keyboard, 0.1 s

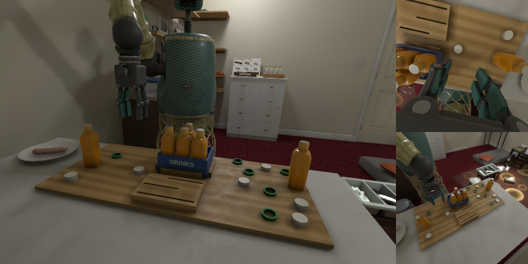R -205 158 649, 0 100 0, -95 0 32, 52. Camera 373, 1 32 95, 100 -3 0

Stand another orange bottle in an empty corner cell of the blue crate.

> a24 f2 q1
